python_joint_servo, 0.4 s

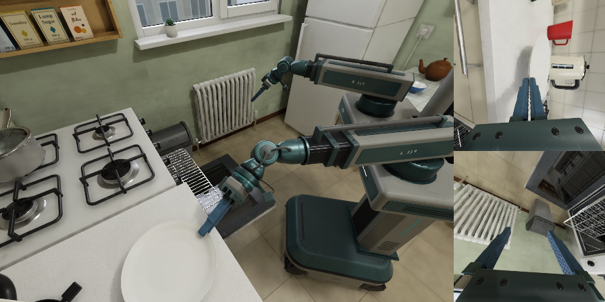R joints 20 2 8 0 -55 0, 564 -355 871, 53 -20 -82, 34 94 -1, 80. L joints 19 23 39 -54 -45 -27, 604 502 967, 48 77 -42, 22 36 91, 3. Torso joints 578. Camera 493 714 1441, 17 -71 -68, -98 -21 -2
right.servo_j([0.344, 0.002, 0.008, -0.007, -0.966, 0.003])
right.gripper.move(0.080)
left.servo_j([0.327, 0.023, 0.039, -0.941, -0.787, -0.466])
left.gripper.move(0.003)
torso.move(0.578)

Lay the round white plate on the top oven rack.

left.servo_j([0.284, 0.021, 0.037, -0.978, -0.802, -0.434])
left.gripper.move(0.000)
